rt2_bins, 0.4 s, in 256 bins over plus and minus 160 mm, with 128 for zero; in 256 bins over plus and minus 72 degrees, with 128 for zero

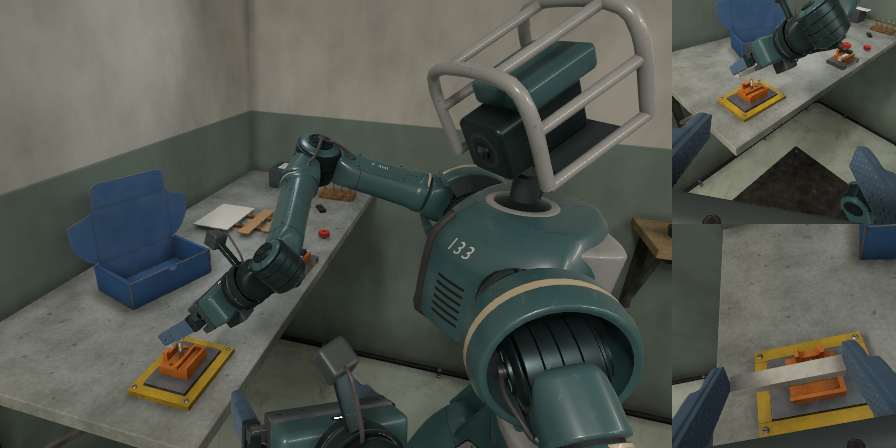R 534 19 136, 77 -18 -62, -23 -97 0, 89. L 319 277 237, 43 -84 -34, -90 -41 -14, 110. Base. Camera 275 639 585, 3 -92 -39, -100 -5 4

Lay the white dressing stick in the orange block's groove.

0 132 124 115 128 128 128 77 128 128 128 128 128 128 0 128 128 128
